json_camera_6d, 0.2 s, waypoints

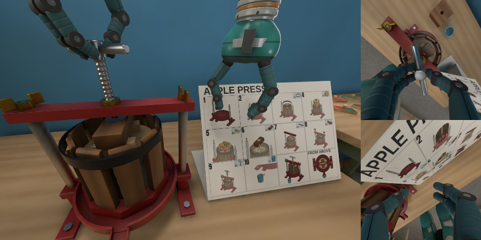R 119 -30 279, 0 88 47, 89 22 -41, 50, tips 0 -34 146, 12 33 147, -12 33 147. L -123 -107 190, 0 89 46, 58 -38 72, 13, tips 0 17 144, 12 -15 146, -12 -13 146. Base. Head 0 28. Camera 346, 0 -88 -47
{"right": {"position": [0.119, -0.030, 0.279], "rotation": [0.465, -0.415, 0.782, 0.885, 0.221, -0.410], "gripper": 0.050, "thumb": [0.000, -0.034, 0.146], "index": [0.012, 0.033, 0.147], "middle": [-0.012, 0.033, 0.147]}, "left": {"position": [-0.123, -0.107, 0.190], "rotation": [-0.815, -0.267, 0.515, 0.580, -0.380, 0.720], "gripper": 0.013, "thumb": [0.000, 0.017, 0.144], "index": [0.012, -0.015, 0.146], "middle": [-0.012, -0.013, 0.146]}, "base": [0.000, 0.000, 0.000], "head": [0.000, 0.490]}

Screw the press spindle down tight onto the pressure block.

{"right": {"position": [0.120, -0.030, 0.279], "rotation": [0.465, -0.414, 0.783, 0.886, 0.221, -0.409], "gripper": 0.050, "thumb": [0.000, -0.034, 0.146], "index": [0.012, 0.033, 0.146], "middle": [-0.012, 0.034, 0.147]}, "left": {"position": [-0.122, -0.109, 0.188], "rotation": [-0.447, -0.420, 0.790, 0.895, -0.212, 0.394], "gripper": 0.000, "thumb": [0.000, -0.001, 0.136], "index": [0.012, 0.004, 0.139], "middle": [-0.012, 0.004, 0.139]}, "base": [0.000, 0.000, 0.000], "head": [0.000, 0.490]}
